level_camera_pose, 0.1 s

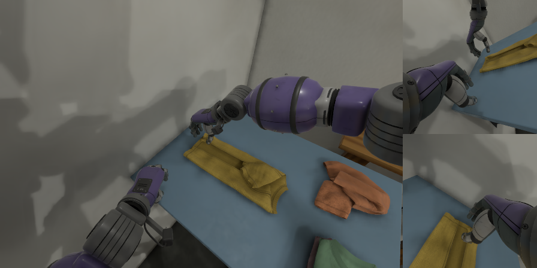R 2 472 412, 0 100 0, -76 0 65, 40, tips 15 19 124, 21 74 125, 4 74 125, -12 75 121. L -113 480 233, 3 94 34, -8 34 -94, 27, tips 15 -26 125, 21 -68 125, 4 -68 126, -12 -68 122. Base. Head 8 48. Camera 544, 0 74 67, 100 0 0
R501618353500600500424500565040t500500500i500500500m500500500r500500500 L472620308503594534492534406027t500500500i500500500m500500500r500500500 B500500500 E500500

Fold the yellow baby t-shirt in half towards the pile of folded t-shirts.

R500619353500600500424500565040 Lm500499500
